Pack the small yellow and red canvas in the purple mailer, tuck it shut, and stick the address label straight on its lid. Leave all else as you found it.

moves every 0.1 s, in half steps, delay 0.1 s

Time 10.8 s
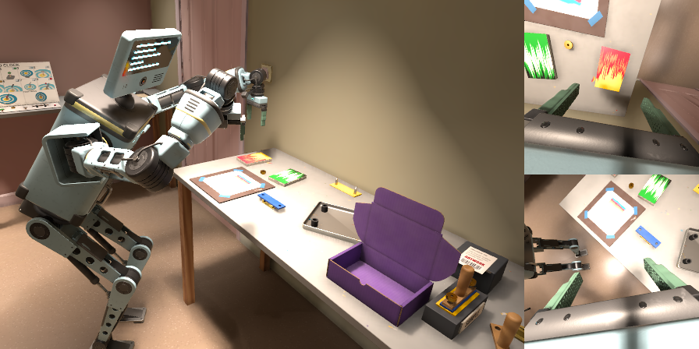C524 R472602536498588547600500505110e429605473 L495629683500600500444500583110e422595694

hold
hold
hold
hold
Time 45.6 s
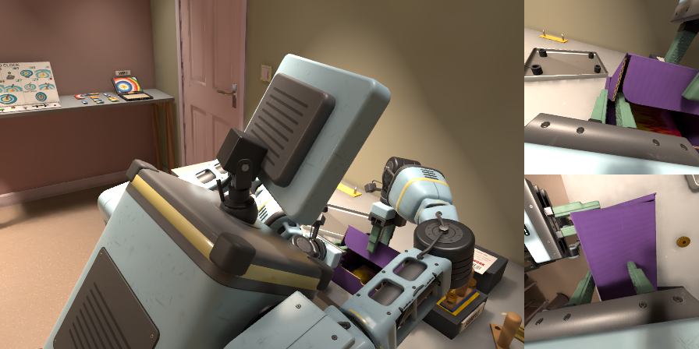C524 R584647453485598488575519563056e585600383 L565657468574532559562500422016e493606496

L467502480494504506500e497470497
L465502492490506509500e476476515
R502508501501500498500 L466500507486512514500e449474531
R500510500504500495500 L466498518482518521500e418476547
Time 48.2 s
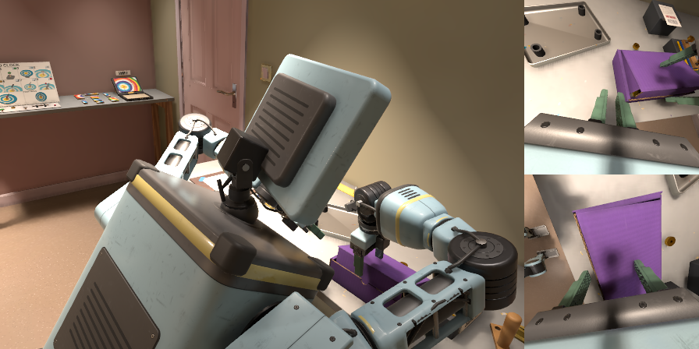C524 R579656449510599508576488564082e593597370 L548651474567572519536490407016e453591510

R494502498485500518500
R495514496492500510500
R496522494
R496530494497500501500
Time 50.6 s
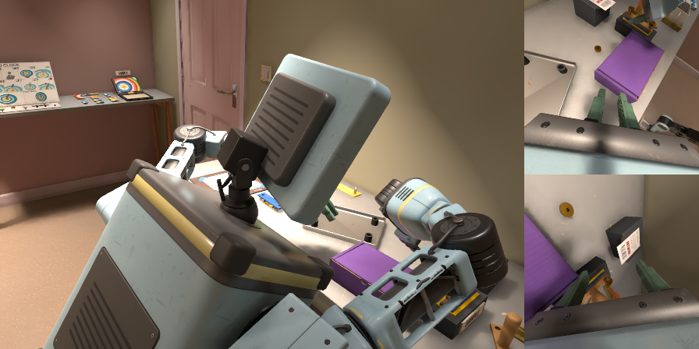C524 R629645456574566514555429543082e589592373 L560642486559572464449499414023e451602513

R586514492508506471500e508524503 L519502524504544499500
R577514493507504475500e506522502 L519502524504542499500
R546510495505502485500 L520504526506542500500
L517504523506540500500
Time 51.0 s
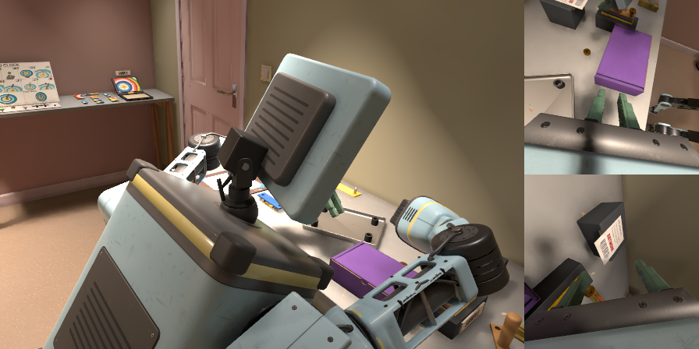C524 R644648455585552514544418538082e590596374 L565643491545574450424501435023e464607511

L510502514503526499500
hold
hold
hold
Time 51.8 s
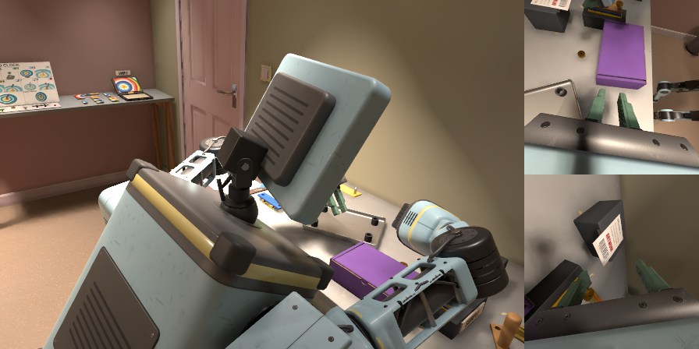C524 R645650455585551514543418538068e590598375 L566643493539574446417503444023e469608510

R507530509500500500462
R508530507
R507528509
R510520514
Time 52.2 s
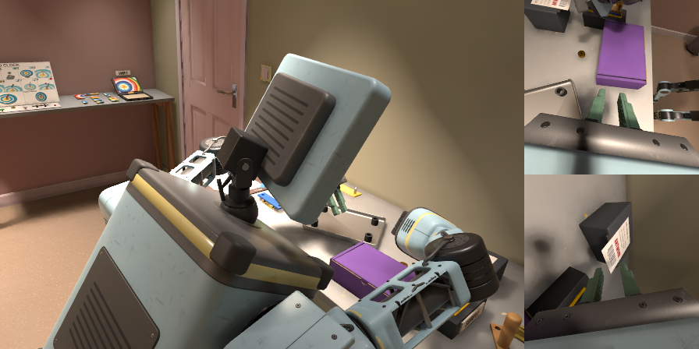C524 R647657457585551514544418538030e590603378 L566643493539574446417503444023e469608510

R516508516
R517500517
R517496517
R515494512
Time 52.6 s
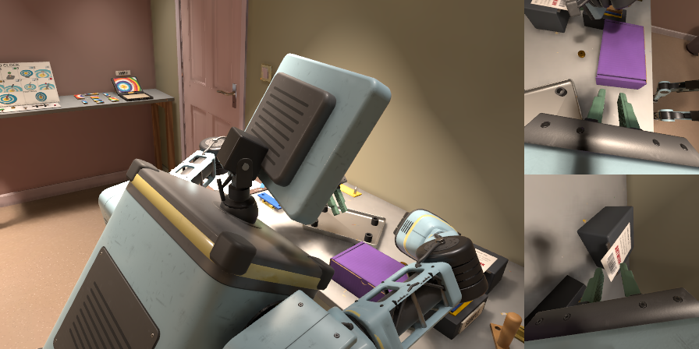C524 R650657461585551514543418538030e588606381 L566643493539574446417503444023e469608510

R510490508
hold
hold
hold
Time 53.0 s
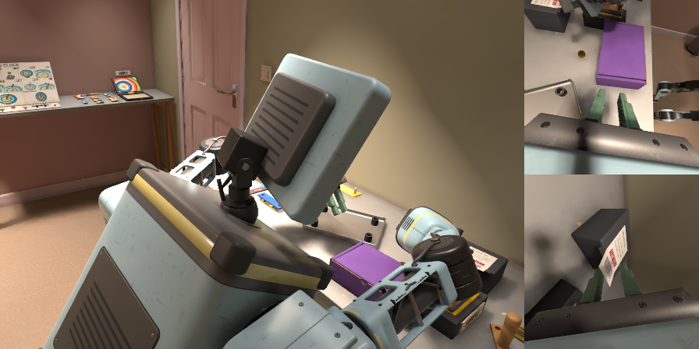C524 R652656462585551514543418538030e587606382 L566643493539574446417503444023e469608510

hold
R502500501500500500470
hold
hold
hold
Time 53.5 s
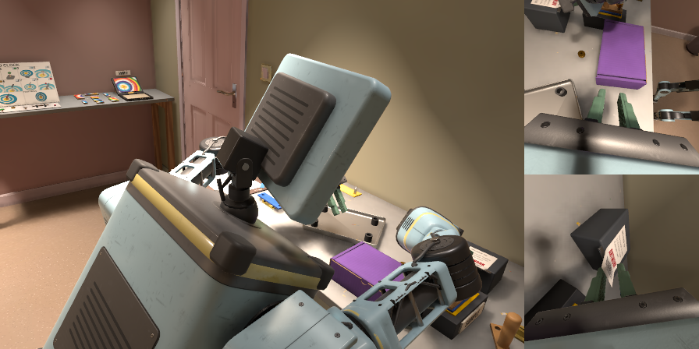C524 R652656462585551514543418538007e587606382 L566643493539574446417503444023e469608510

hold
hold
hold
hold
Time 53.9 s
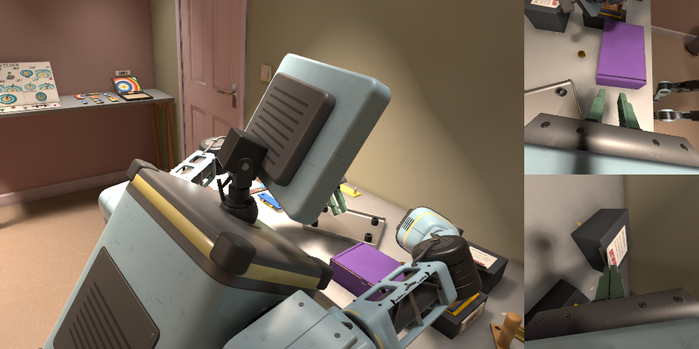C524 R652656462585551514543418538000e587606382 L566643493539574446417503444023e469608510

R505484504
R510468508
R516456514
R517454517
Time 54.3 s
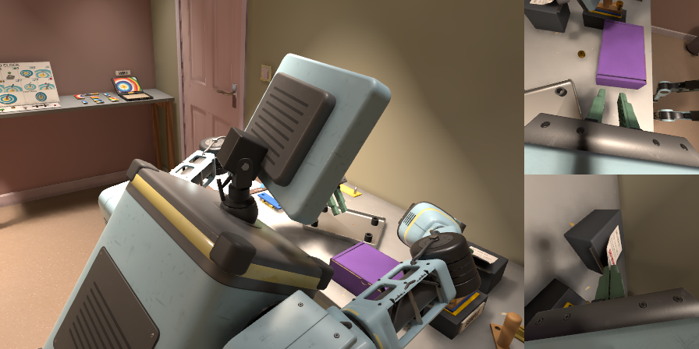C524 R654650463585551514544418538000e586605384 L566643493539574446417503444023e469608510

R521448518
R519446517
R516444514
R509440512501500498500
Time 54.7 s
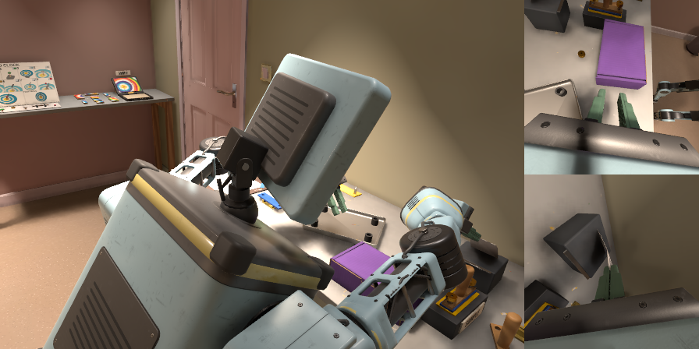C524 R658639467585552514544418538000e582604388 L566643493539574446417503444023e469608510

R486440504
R462448495
R430468488
R404490483500502500500
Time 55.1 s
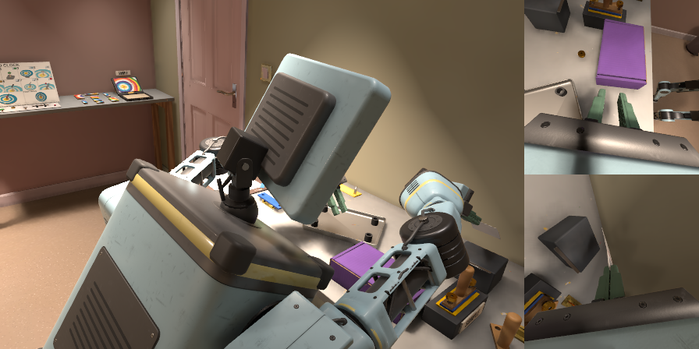C524 R649628466585551514543418538000e583595385 L566643493539574446417503444023e469608510

R392500483
R390502482e492454487 L503500499
R393504484499502502500e487462493 L506500496
R398506481 L508498490
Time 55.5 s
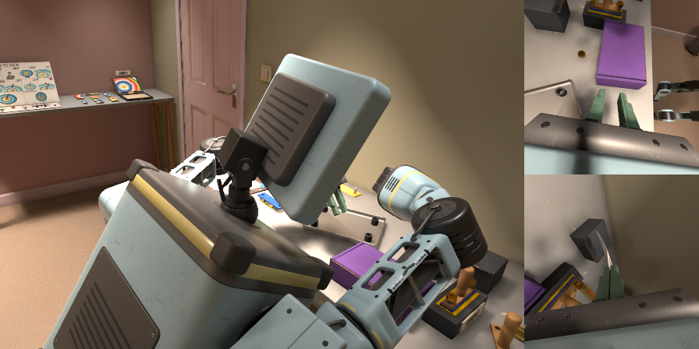C524 R626628463585551513543418537000e582585380 L567643493539574446417503444023e469608510

R405510481 L511500487
R409514481500502500500 L517500483
R416516481 L523500478
R423518479 L524498474
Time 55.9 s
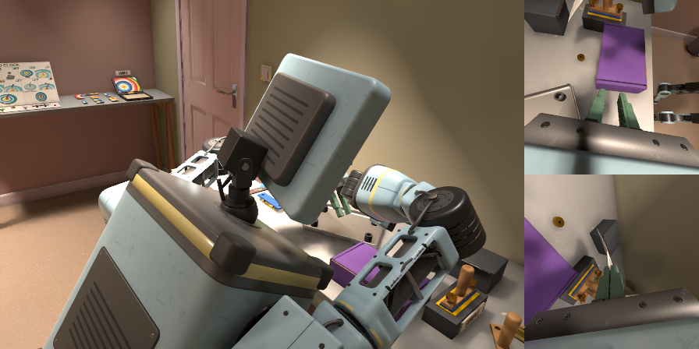C524 R606631459585551513543418537000e580582380 L570643489539574446417503444023e472608508

R427520478 L525498473
R429520479 L527498471501502498500
R431520480 L530498470
R433520480 L527498471
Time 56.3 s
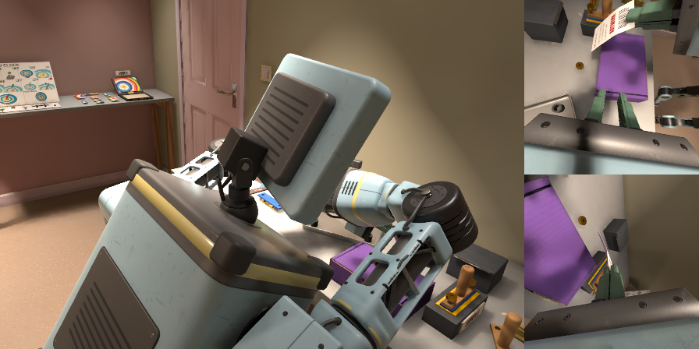C524 R591635454585551513543418537000e577581383 L576642483539574445417503444023e478607506

R456514487 L517500481
R485506495
hold
hold
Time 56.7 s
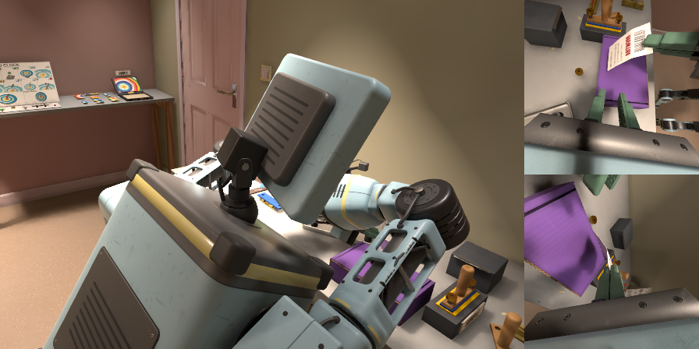C524 R585637452585551513544418537000e576581384 L578642480539574446417503444023e480607505

hold
hold
R502516501 L507506492
R504534501 L517514483
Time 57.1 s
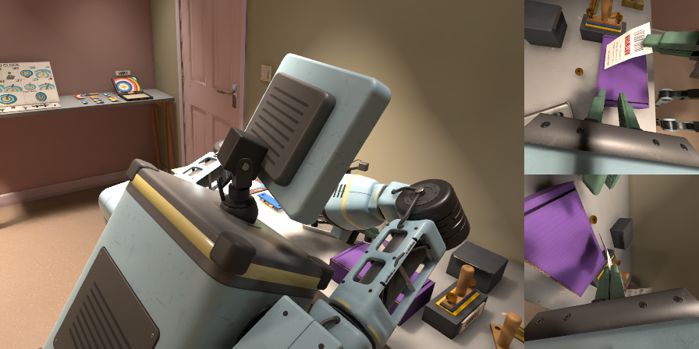C524 R585638453585551512544418536000e576582385 L578643480540574446417503444023e480608505

R503542499e498516512 L521518478
R501540498 L520516479
R495534496 L518516479
R490530492 L517516481e519496490
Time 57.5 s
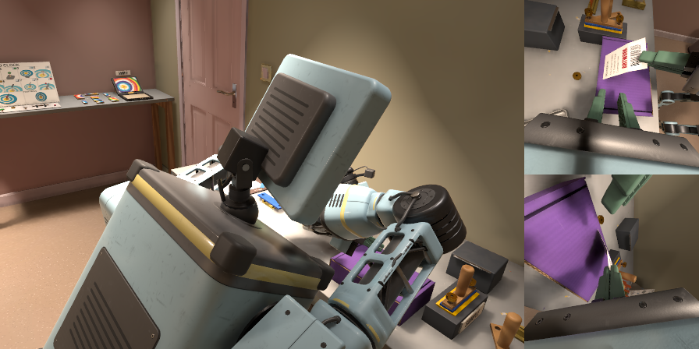C524 R585646452585551513544418536000e576585387 L583646475539574445417503444023e484609503

R489528490 L520516479e519496488
R489528490 L523514478e517502487
R489528490 L524518474e524508485
R489530490 L527518471e528508482
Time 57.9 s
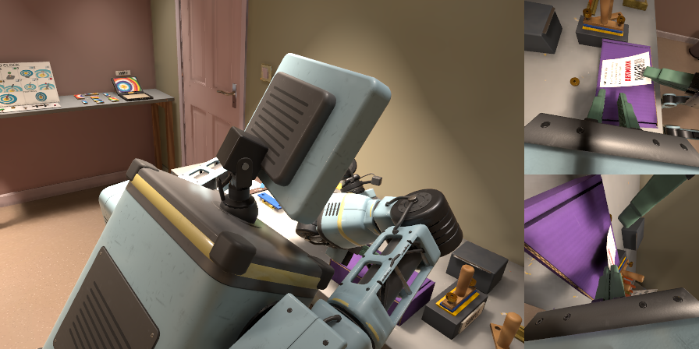C524 R583653450585551513544418537000e576588388 L588650470539574445417503444023e489610500

R492530493 L534518465e531512477
R493528495 L537518462
R497518497 L537522462
L535520466
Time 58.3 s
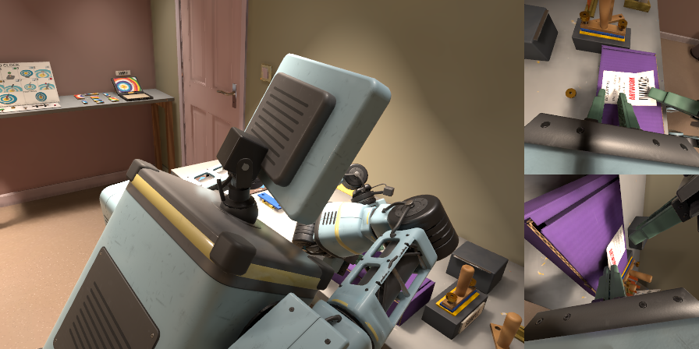C524 R581658449585551513544418537000e576592390 L595654462539574445417503444023e497612494

R498500499 L524520474
L514522486
L504522495
L500520500
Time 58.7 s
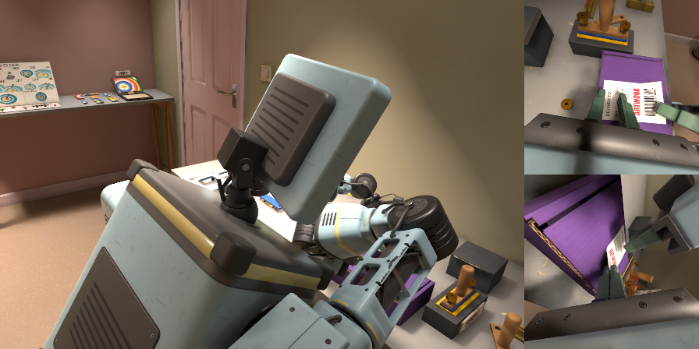C524 R581658449585551513544418537000e576592390 L599659458539574445417503444023e500615491

L499512502
hold
hold
R500500500500500500514
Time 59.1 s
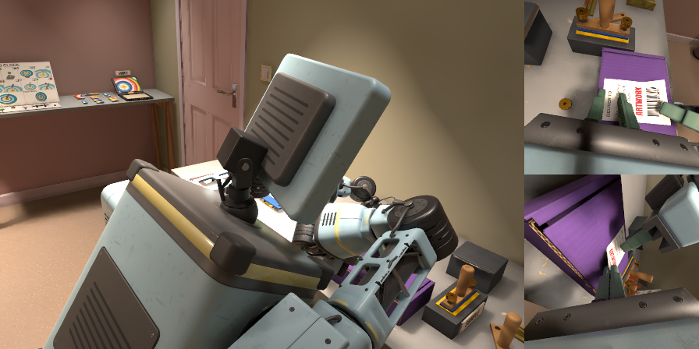C524 R581658449585551513544418537000e576592390 L599660459540574445417503444023e500616491

L500504500502500501500
hold
hold
R492496493
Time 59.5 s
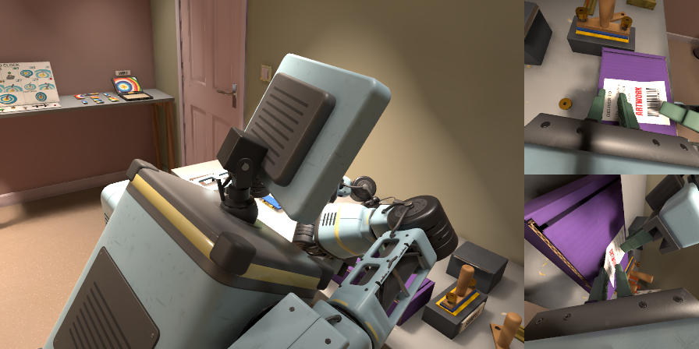C524 R581658449585551513544418537014e576592390 L599660459539574446417503444023e500616491

R481494483
R480488474499498504500
R487482466500496513500
R505476457502492524500 L500498500
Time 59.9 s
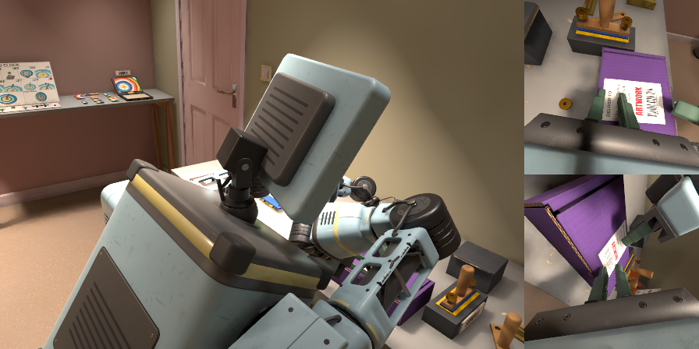C524 R577656443583554514546420538014e578589387 L599660459539574446417503444023e500616491

R525468447504486536500 L500488500
R542462443504480544500 L490480492
R548458441504478550500 L473478475
R552458442505480553500 L458484464
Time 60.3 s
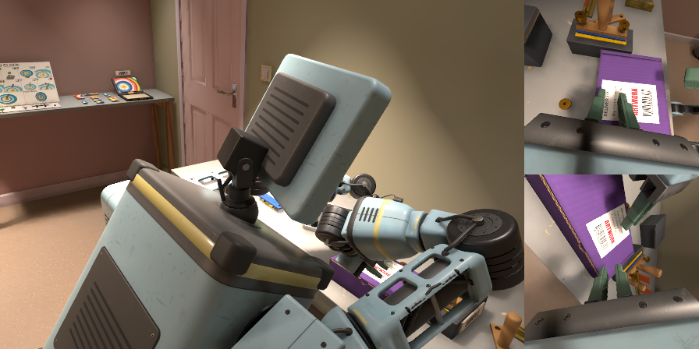C524 R585648431559576525564436543014e594585356 L596657456539574446417503444023e498613493

R558456444504480550500 L448492456
R564456446504478550500e518526352 L453506460
R566456445505478551500 L469518474
R566454445505480551500 L485524488e492498506
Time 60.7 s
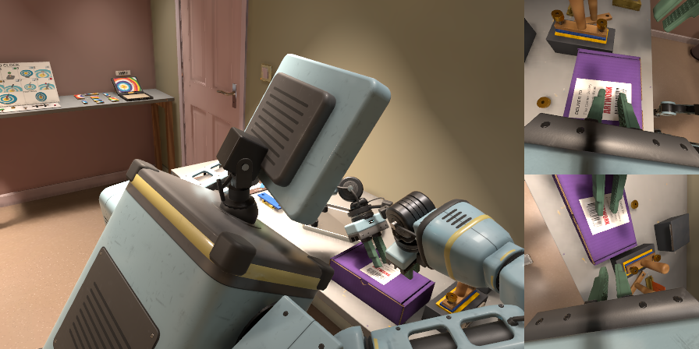C524 R598638419522591535576462552014e599591324 L587658448540574446417504444023e491611499

R564454444504478550500 L495524496e497502501
R547462457503482539500 L500516500e500508500
R522482480 L500508500
L500498500
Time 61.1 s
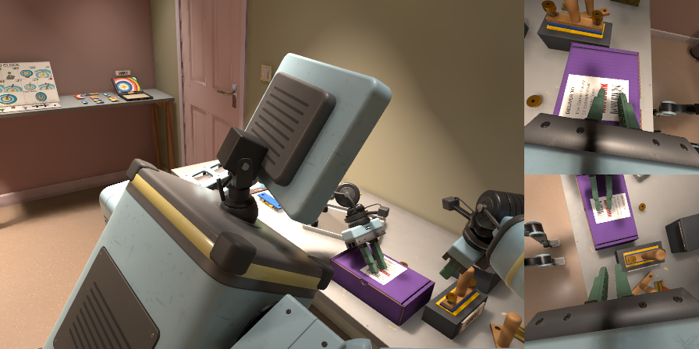C524 R608631410492592539578481560014e599596315 L586660448540574446417503444023e491611499

R499500502500498500500 L500480500
L500472500
L500482500
hold
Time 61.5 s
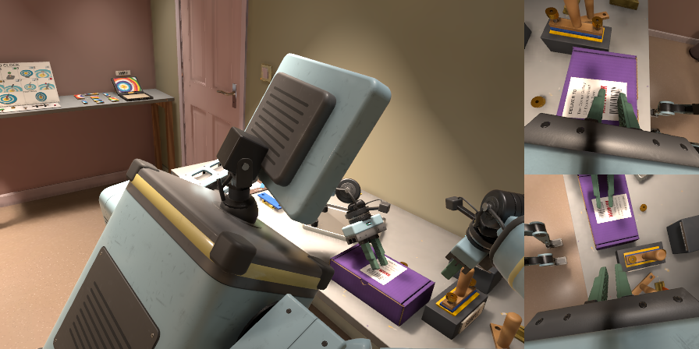C524 R608631410492592539577481561014e599596315 L586657448539574446417503444023e490609499

R500502500 L502500501
hold
R500500500500502500540 L486486514500500500540
R500500500500500500540 L459462543500500500540
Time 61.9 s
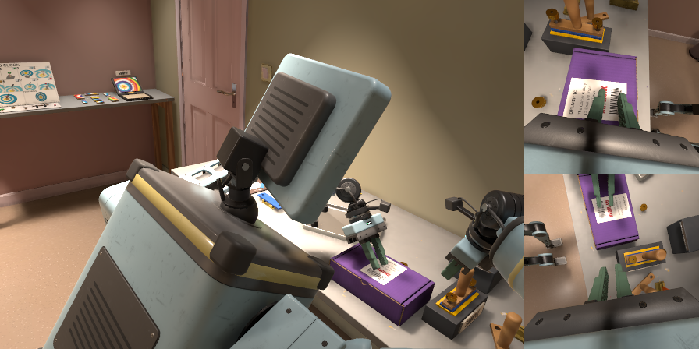C524 R608631410492592539577481560017e599596315 L585656449539574446417503444023e489609499

R498500499500500500540 L441444564500498500540
R497500501500500500540 L436440568500500500540
R500500500500500500540 L437438565500500500540e428474530
R502500501500500500540 L437440565499500502540e432476525
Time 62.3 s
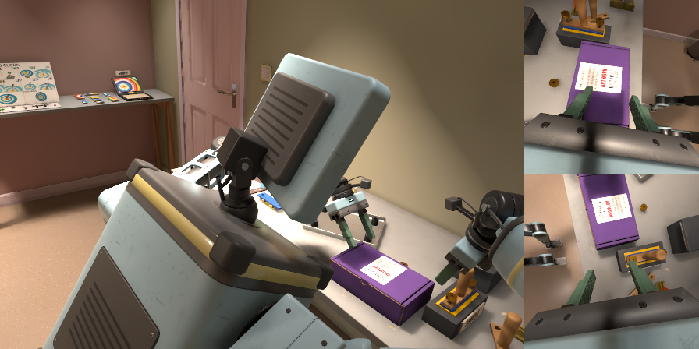C524 R608631410492592539577481561074e599596315 L572643463540574446417504444080e474604507

R500498500500500500536 L436440567499500502530e433482521
L436438567e435484517
L450454550e452486511
L477478524
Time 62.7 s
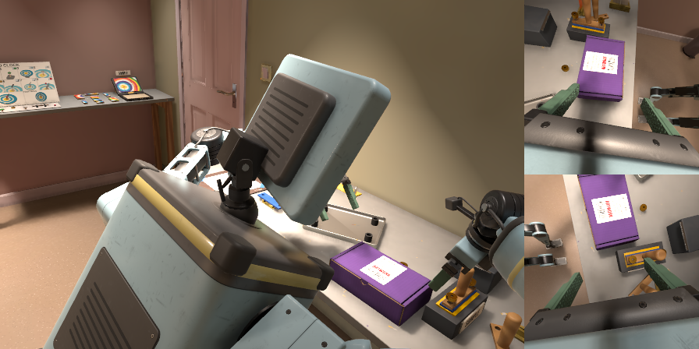C524 R608631410492592539577481561110e599596315 L559631476540574446418503443110e461600511

hold
hold
hold
R500500500
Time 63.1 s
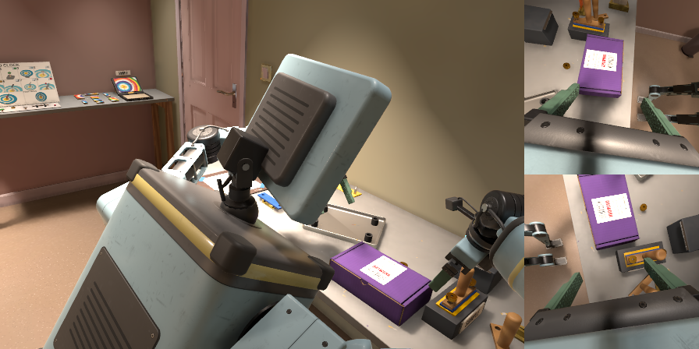C524 R608631410492592539577481561110e599596315 L558630477539575446417503444110e460600511

hold
hold
hold
hold
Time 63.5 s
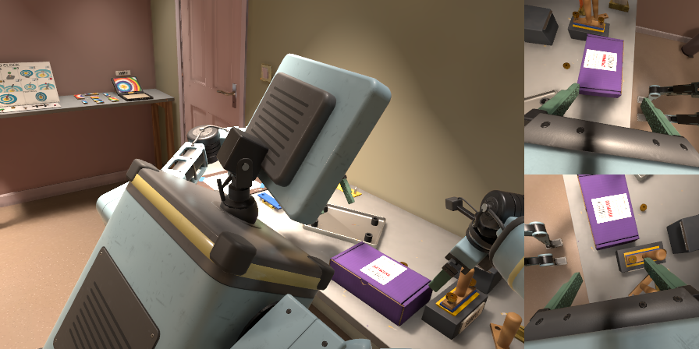C524 R608631410492592539577481561110e599596315 L558630477539575446417503444110e460600511

hold
hold
hold
hold
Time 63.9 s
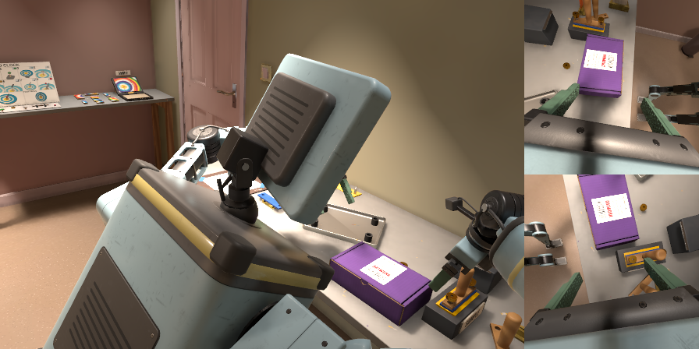C524 R608631410492592539577481561110e599596315 L558630477539575446417503444110e460600511

done
